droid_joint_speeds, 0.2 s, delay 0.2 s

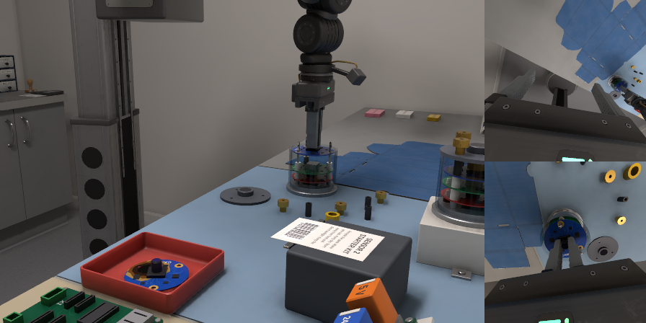R joints 84 44 -111 99 -66 -8 -21, 490 -336 923, 0 0 -100, -26 -97 0, 13. L joints 122 -4 -127 57 -76 48 146, 626 91 1248, 0 0 -100, 0 -100 0, 110. Torso joints 860. Base. Camera 515 -1281 1130, -17 95 -26, 98 18 1

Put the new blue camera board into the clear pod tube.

[-0.05, -0.01, -0.01, -0.04, 0.04, -0.02, -0.03, 0.92, 0.00, 0.00, 0.00, 0.00, 0.00, 0.00, 0.00, 0.00, 0.000, 0.000, 0.000, 0.00]
